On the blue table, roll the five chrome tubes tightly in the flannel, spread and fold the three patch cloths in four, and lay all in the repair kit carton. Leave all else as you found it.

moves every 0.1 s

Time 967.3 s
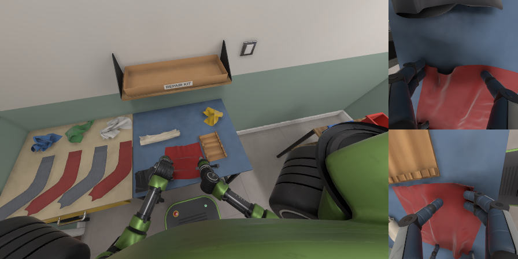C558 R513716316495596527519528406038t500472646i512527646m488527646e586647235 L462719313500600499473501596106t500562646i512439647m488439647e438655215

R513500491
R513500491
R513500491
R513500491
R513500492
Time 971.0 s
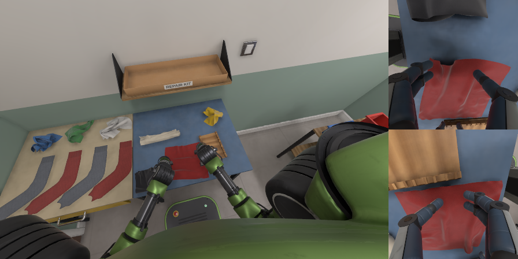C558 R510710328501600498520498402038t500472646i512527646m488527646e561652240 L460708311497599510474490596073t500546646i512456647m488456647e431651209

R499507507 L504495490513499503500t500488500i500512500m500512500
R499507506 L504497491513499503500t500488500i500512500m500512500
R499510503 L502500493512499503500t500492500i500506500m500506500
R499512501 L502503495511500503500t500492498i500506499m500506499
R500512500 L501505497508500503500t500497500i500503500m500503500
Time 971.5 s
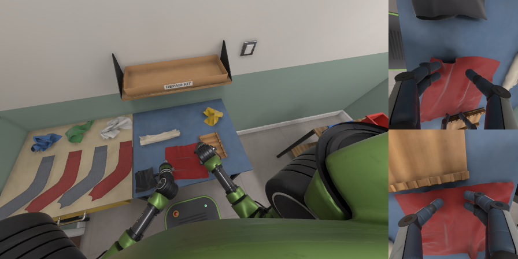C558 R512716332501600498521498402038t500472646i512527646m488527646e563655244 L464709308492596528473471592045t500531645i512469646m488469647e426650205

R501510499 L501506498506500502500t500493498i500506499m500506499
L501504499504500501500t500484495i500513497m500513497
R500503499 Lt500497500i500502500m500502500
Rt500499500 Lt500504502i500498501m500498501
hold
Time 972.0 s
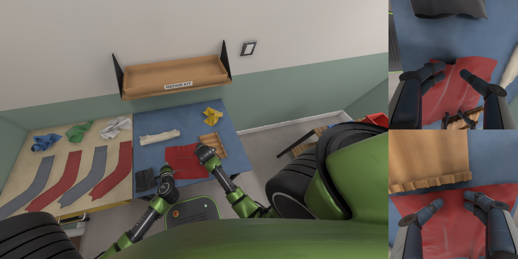C558 R512718332501600499521499402037t500473645i512527646m488527646e563655244 L464710308490594534474465590030t500523644i512476646m488476646e424650205

hold
hold
Rt500498500
hold
hold
Rt500498501
hold
Ri500500501
Rt500498501
hold
Rt500498501
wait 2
L503505501496500499500
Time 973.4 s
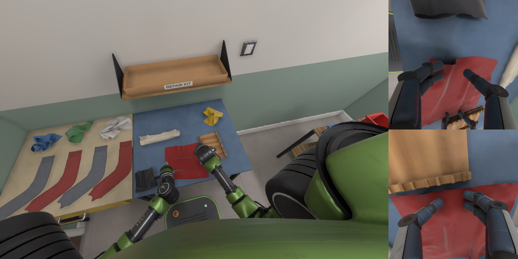C558 R512718332501600499521499402038t500472646i512527647m488527646e563655244 L464710308490594534474465590037t500528646i512473646m488473646e424650205

Ri500500499 L505510501492500498500
L505513501
L503512500496500499500
L501511500
L500508500
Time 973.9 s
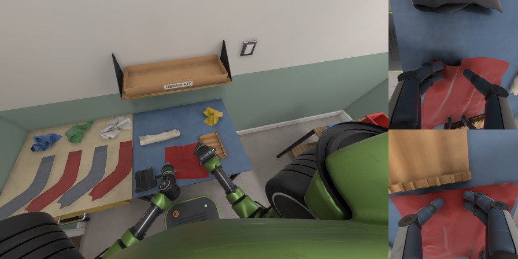C558 R512718332501600499521499402038t500472646i512527646m488527646e563655244 L465716308492596527473472592037t500528646i512473646m488473647e427651207

Ri500500501 L500505500
Rt500497501
L500501499498500499500
L500501497496500499500
L500501495
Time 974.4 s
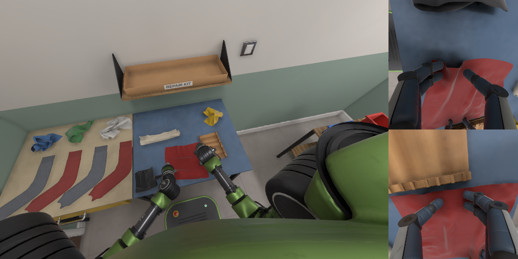C558 R512718332501600499521499402038t500472646i512527647m488527646e563655244 L465717308493597524473475593037t500528646i512473646m488473646e427651207

L501501493498500499500
L501500491
L501500489
Ri500500499 L501500489
L501500489
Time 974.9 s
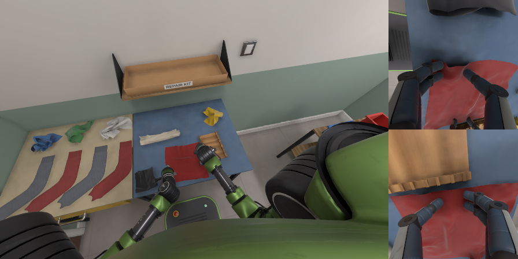C558 R512718332501600499521499402038t500472646i512527646m488527646e563655244 L466717304494597523473476593037t500528646i512474646m488474646e425650206

L500500489
Ri500501500 L500500489
Rt500497500 L501500490
L501500492
L501500495
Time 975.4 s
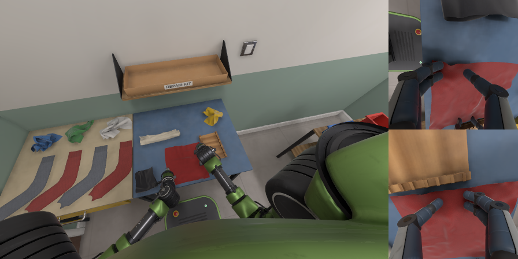C558 R512718332501600499521499402038t500472645i512527646m488527646e563655244 L466717299494597523473476593037t500528646i512474646m488473646e422649205

L500500497
L500497499499500500500
Rt500498501 L500493500498500500500
L500487503496500499500
L499483506495500498500
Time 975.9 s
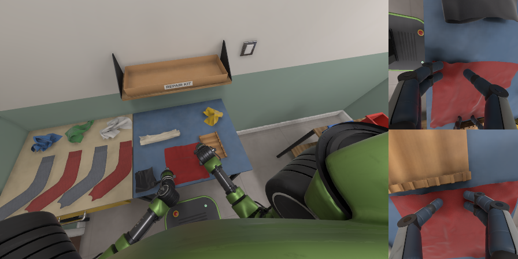C558 R512718332501600499521499402038t500472645i512527646m488527646e563655244 L466714299494598520473479594037t500528646i512473646m488473646e422649204

L498484509494500498500
L497489513493500498500
L496492520491500498500
L495493526489500497500
L494494532488500497500
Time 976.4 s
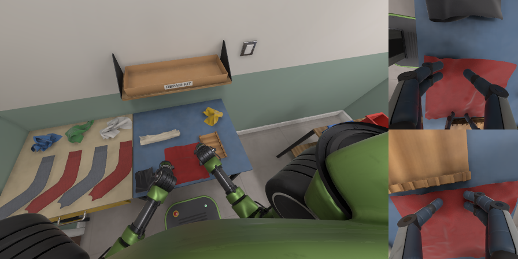C558 R512718332501600499521499402038t500472645i512527646m488527646e563655244 L464710307498600507472493596037t500528646i512473646m488473647e431652207

L493496534489500497500
L492500534493500498500
Rt500498501 L492503531
Rt500498501 L494505525499500500500
L496505518
